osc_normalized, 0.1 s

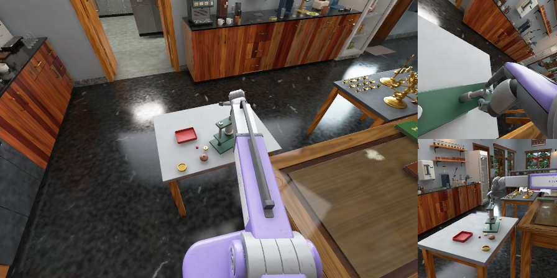R 781 -184 224, -5 -12 -99, 91 -42 0, 15, tips 15 24 122, 15 72 123, 6 36 87, -9 32 78, -19 32 71. Base. Head -12 49. Camera 33 154 920, 64 -14 -75, -21 -98 0

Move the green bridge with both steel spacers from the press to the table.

[0.000, 0.000, 0.000, 0.000, 0.000, 0.000, 0.78, 0.000, 0.019, -0.006, 0.000, -0.019, -0.006, 0.000, 0.000, 0.000, 0.000, 0.000, 0.000, 0.000, 0.000, 0.000, 0.000, 0.000, 0.000, 0.000, 0.000]
